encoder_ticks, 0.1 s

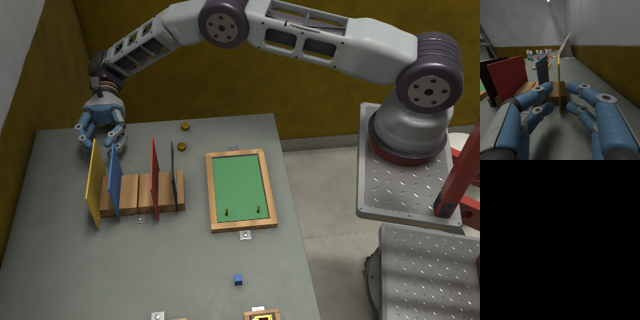R joints 4 76 53 73 103 -41, 952 187 922, -29 95 -9, 96 29 0, 20, tips 18 -18 146, 18 18 147, -18 18 147, -18 -18 147. Torso joints 401. Base. Camera 518 815 1660, 13 -66 -74, -98 -19 0
2094,2909,2646,2873,3217,1581,20,18,-18,146,18,18,147,-18,18,147,-18,-18,147,401,0,0,2048

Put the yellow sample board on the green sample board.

2081,2900,2667,2879,3204,1572,20,18,-18,146,18,18,147,-18,18,147,-18,-18,147,401,0,0,2048
